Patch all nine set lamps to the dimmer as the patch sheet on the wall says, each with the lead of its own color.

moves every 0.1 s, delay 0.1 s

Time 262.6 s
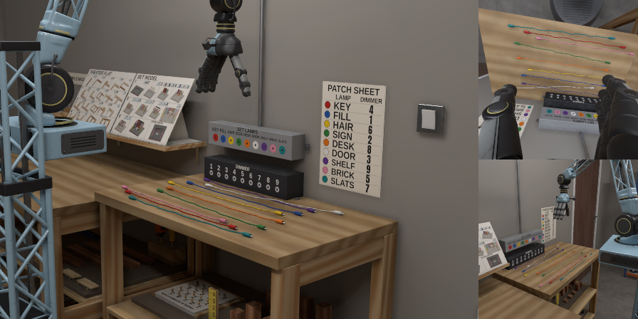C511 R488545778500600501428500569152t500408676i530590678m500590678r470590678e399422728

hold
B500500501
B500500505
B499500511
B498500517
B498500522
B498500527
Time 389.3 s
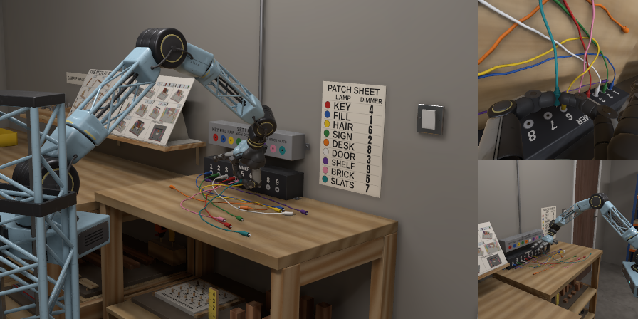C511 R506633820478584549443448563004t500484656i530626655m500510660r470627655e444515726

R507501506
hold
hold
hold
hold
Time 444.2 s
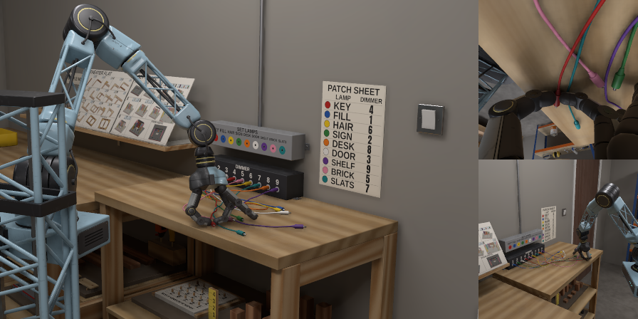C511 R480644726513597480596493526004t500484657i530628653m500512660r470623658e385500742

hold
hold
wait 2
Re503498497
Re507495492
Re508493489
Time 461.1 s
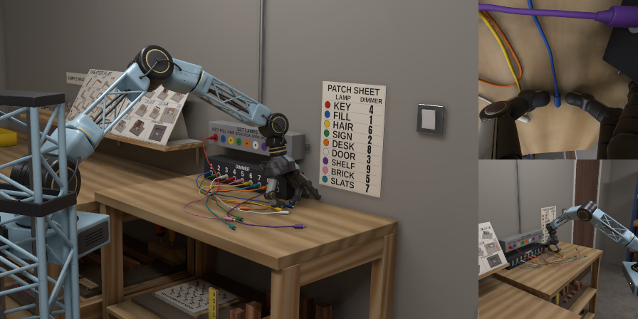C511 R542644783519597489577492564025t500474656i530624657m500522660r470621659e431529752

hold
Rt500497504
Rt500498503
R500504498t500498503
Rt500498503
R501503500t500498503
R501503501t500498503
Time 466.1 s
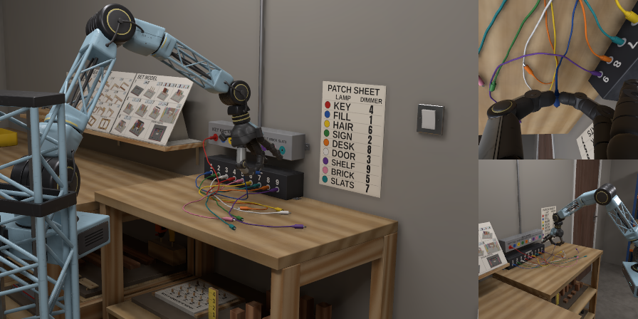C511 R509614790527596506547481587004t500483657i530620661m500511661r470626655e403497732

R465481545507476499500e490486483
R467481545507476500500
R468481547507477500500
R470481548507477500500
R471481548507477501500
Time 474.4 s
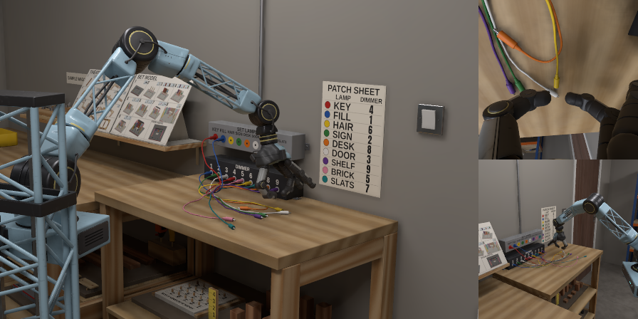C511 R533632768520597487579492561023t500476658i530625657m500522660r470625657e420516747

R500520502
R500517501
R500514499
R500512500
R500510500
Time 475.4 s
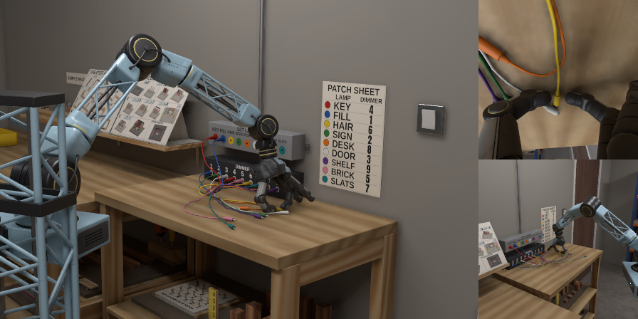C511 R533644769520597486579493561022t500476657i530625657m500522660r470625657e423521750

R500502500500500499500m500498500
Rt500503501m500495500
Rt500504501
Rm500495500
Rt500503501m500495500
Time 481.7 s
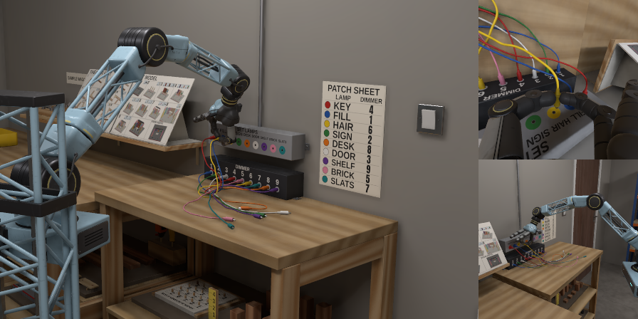C511 R483601861477585548443449564004t500484657i530622660m500511660r470626655e430517741

R508504508
R507499507
R507500507
R507501506
R506500505
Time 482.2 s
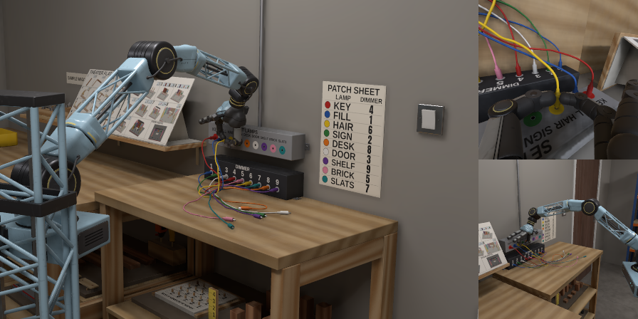C511 R487603865475585546443449564004t500484657i530622660m500511660r470626655e434524745

R508499506
R509499507
hold
hold
R504500503
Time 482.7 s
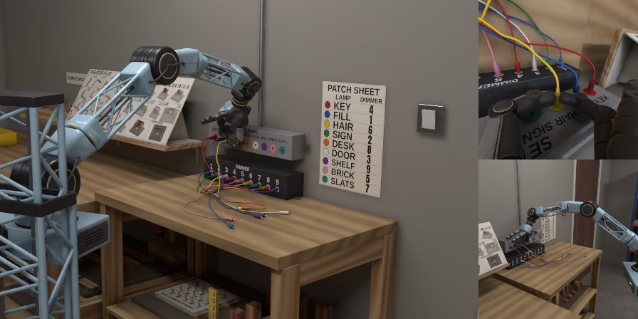C511 R489602867475585546443449564004t500484657i530622660m500511660r470626655e435526746

R503499502
R503499501
R502499501
hold
hold
Rt500511493m500480487
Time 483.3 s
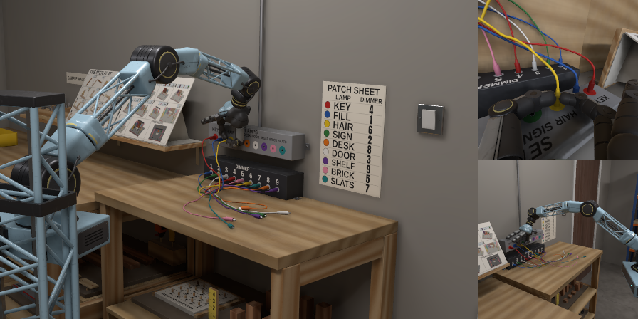C511 R489602867475585546443449564004t500484657i530622660m500511660r470626655e435526746

Rt500501500m500499500
R502500501t500499500m500500501
R501500502m500501500
Rt500499499
Rt500499499m500501499
R499501500t500495500m500505499
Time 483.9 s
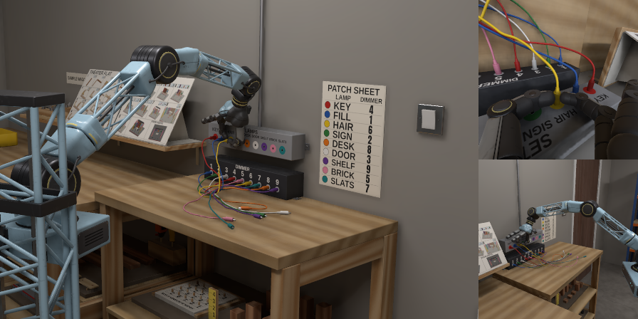C511 R489602867475585546443449564007t500482657i530622660m500513660r470626655e435526746

Rt500490501i500502499m500511499r500499501
Rt500490501i500502498m500509500
Rt500496501i500502498m500505501
Rt500501501i500503497r500499501
R501500499
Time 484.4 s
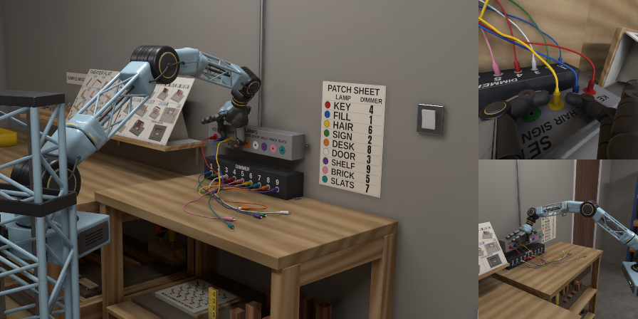C511 R489602867475585546443449564025t500474658i530621660m500522660r470626656e435526746

R502495494t500502500i500504496
R502485485500501500500
R503483473499505499500i500505496
R504492462498510498500i500503497
R505503455497514497500i500503497e474461474
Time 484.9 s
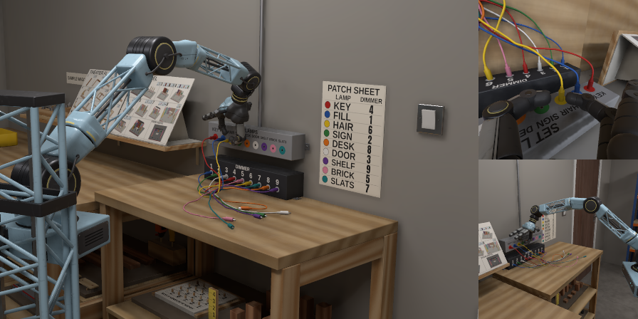C511 R490598856480586547448450569023t500476658i530624658m500522660r470625657e431515738

R507508449495518495500i500501499e469461474
R508510444494520495500e469464474
R511512442494521495500
R515513443493522495500
R516513444492522496500
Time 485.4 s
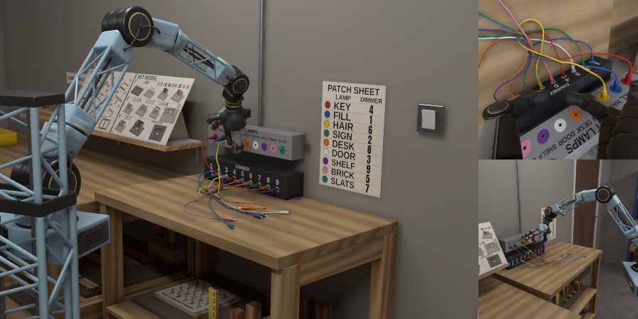C511 R496604826504591542475460588023t500476658i530625657m500522660r470625657e416497725

R517513444492522497500
R520514445491523497500
R522514447491523497500
R522514447491523498500
R522513446491523498500
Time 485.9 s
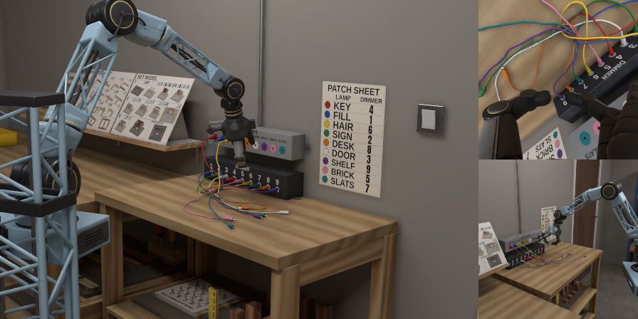C511 R506612795521595524514473595023t500476658i530625657m500522660r470625657e407492722

R520513446491522499500e489504513
R517514446491522500500
R517514445491522500500
R517515445491521501500
R514520454492518501500
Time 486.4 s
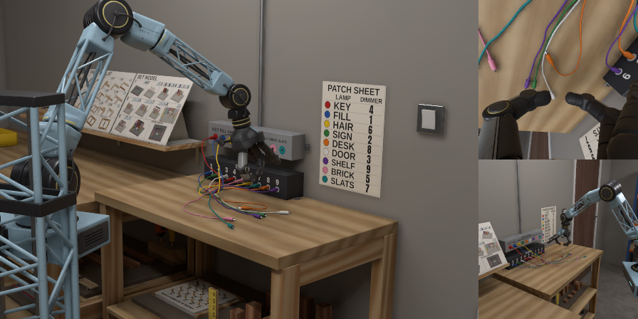C511 R515619765525597500551486585023t500476658i530625657m500522660r470625657e405495727

R512527464494514501500
R507529479496508501500
R504526490498504500500
R501516498499501500500
hold
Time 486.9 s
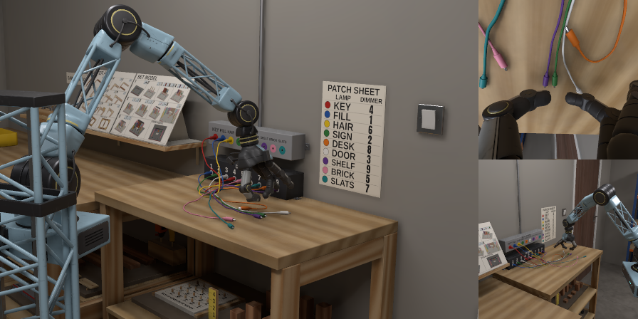C511 R518632754523597491563492577023t500476658i530625657m500522660r470625657e410501734

hold
hold
R509507492499499500500
R518514484499498500500
R520520483500498500500
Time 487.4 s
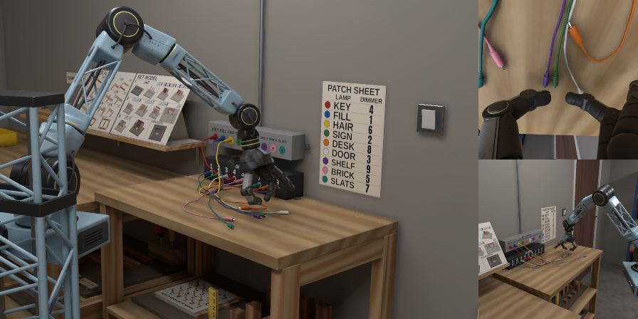C511 R522635750523597490562493578023t500476658i530625657m500522660r470625657e414502734

R514520488501498500500
R505519495
R498516501e502507508
R492508506e495504508
R488502508
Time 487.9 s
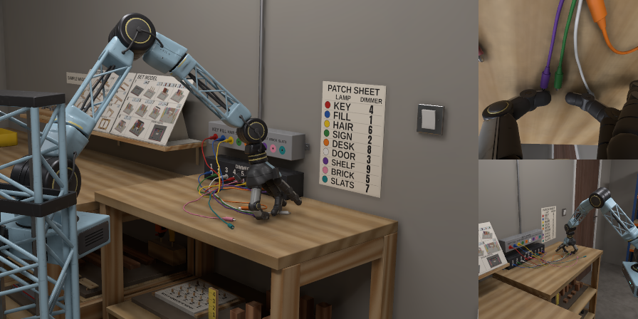C511 R524644748523597491561493579023t500476658i530625657m500522660r470625657e419506736

R487500508
R488501509
R489502509
R490502507
R493502505t500500501
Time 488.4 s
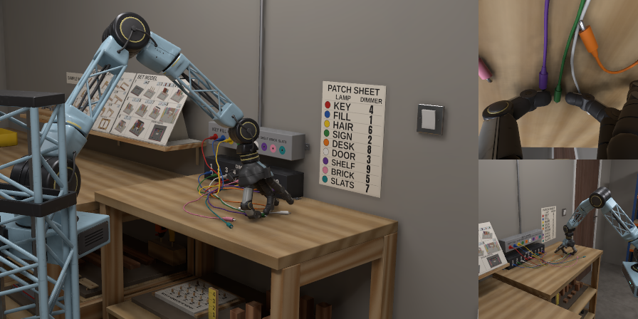C511 R518644753523597491561493579022t500477657i530625657m500522660r470625657e414505738

hold
Rt500499502
hold
Rt500500502m500498500
Rt500504501m500495500
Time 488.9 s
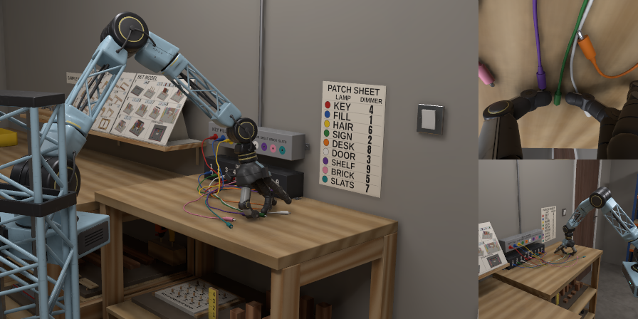C511 R517644753523597491561493579022t500477657i530625657m500522660r470625657e414505738

Rm500495500
Rm500495500
Rt500503501m500495500
Rm500495500
Rt500503501m500495500
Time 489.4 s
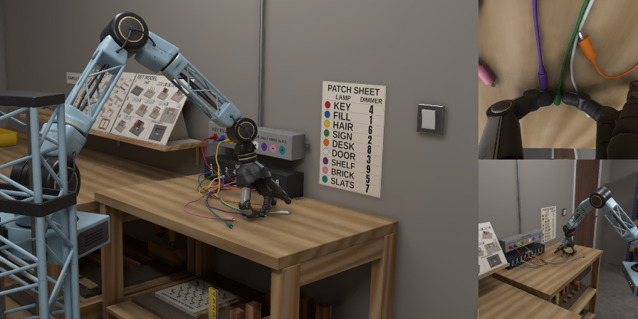C511 R517644753523597491561493579010t500481658i530625657m500514660r470625657e414505738

Rt500503500m500494499
Rt500503498i500499501m500493496r500499501
Rt500511493i500494505m500480486r500494505
Rt500519487i500493506m500469475r500493506
Rt500521485i500493506m500467473r500492506
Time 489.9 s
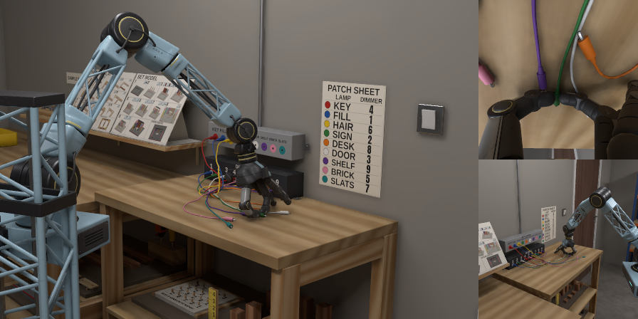C511 R517644753523597491561493579005t500483657i530622660m500511659r470622659e414505738

Rt500523485i500492506m500466473r500492506
Ri500492506m500465473r500492506
Ri500492506r500492505
Ri500492506m500465472r500492505
R501502499499500500500i500492505r500492505
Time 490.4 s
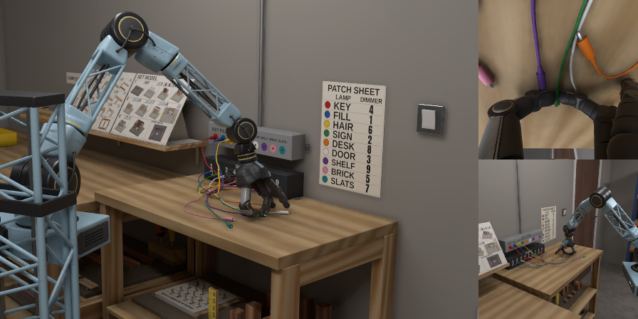C511 R517644753523597492561492579004t500484657i530616665m500511660r470609668e414505738

Ri500507494r500508495
Ri500517484r500519486
R500502499i500518483r500519485
Ri500508493
Ri500499502
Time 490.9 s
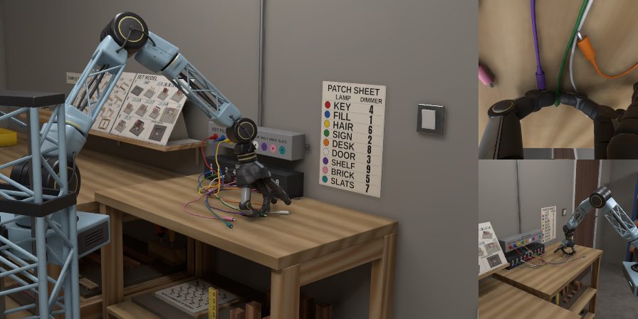C511 R517644753523597492561492579004t500484657i530629652m500511660r470623658e414505738

Ri500496505
hold
hold
hold
hold
R500491499
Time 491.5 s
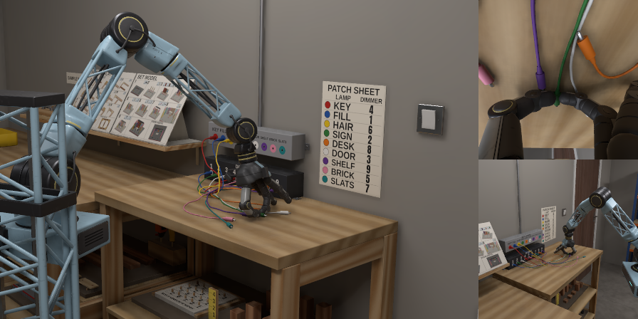C511 R517644753523597491561493579004t500484657i530625657m500511660r470626655e414505738

R500478499
R500464500
R499458504500498500500
R495457516502493499500
R489459528504488498500
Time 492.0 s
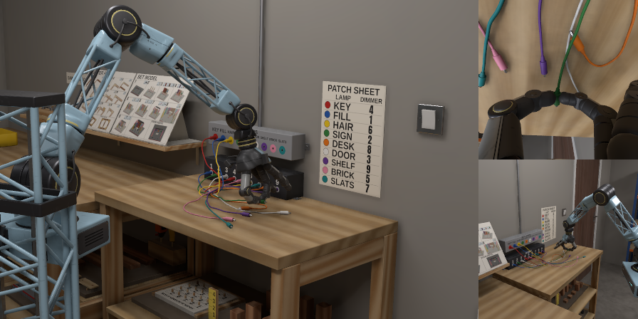C511 R517631754523597492560492580004t500484657i530625657m500511660r470626655e409499733

R483467541505483498500
R480475549506478498500
R479479553508476499500
R478478553509477500500e498491484
R479478553509477500500
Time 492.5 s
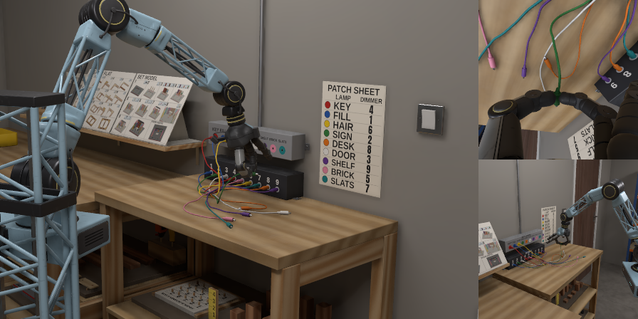C511 R508613780526596513525480595004t500484657i530625657m500511660r470626655e402490720

R478479555508476501500
R480478553508476502500
R480478553509476503500
R479479553509476503500
R480479553508476504500
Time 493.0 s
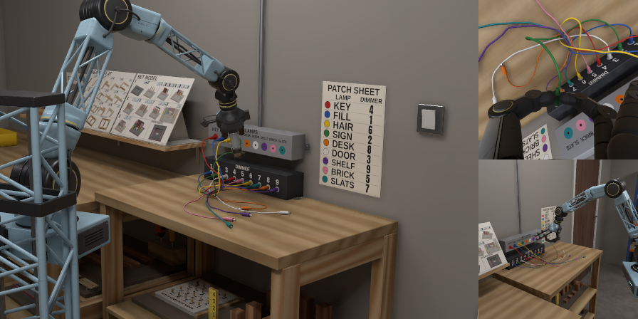C511 R496600809514593535483467593004t500484657i530625657m500511660r470626655e407490717

R480480553508477505500
R482484553508477506500
R486494550507479505500e527522521
R492506545506482505500e527527525
R497516538505486505500
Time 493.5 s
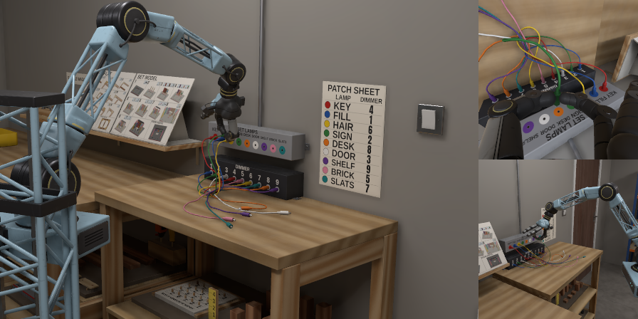C511 R487593838490588547450455574004t500484657i530625657m500511660r470626655e420500727

R502520531504490504500
R506516522503494502500
R509508514
R507502507
hold
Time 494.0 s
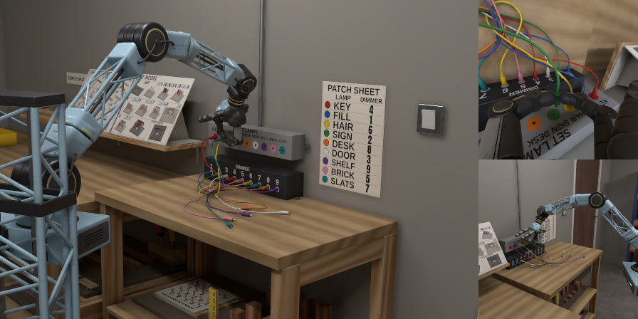C511 R489599851480585549443449565004t500484657i530625657m500511660r470626655e429510734

hold
hold
R505504504501500501500
R509507509
R511508510
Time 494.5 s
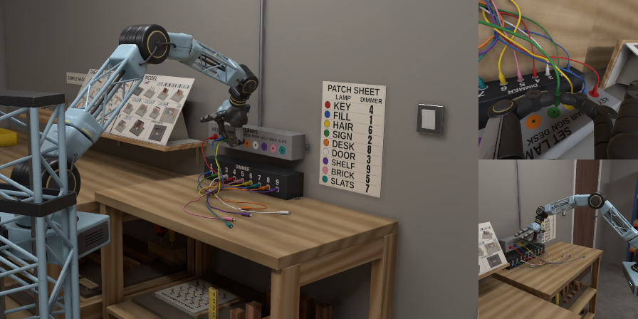C511 R490600852479584549443448564004t500484657i530625657m500511660r470626655e431513736

R509505509
R508502507
R507501506
R506500505
R506499505
